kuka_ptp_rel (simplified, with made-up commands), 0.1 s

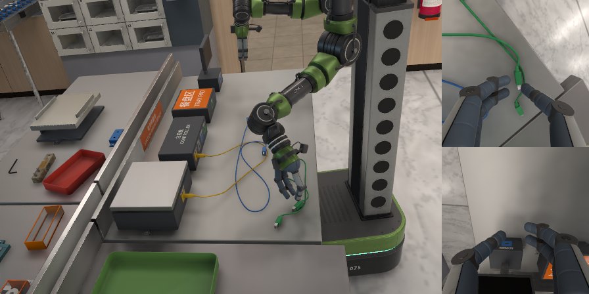R joints 1 -19 119 -40 -93 -94, 357 -295 153, 8 0 -100, 1 100 0, 29, tips 0 -24 145, 12 23 146, -12 23 146. L joints 37 -7 87 -53 -80 -85, 280 514 45, -11 17 -98, -52 83 21, 17, tips 0 17 145, 12 -16 147, -12 -16 147. Torso joints 730. Base. Camera 400 1439 866, 6 -83 -56, -99 3 -14

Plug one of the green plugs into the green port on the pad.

R: GRIP(29.9)
L: PTP_REL {A1 -0.02, A2 -0.05, A3 0.06, A4 0.00, A5 -0.02, A6 0.01}
L: GRIP(15.9)
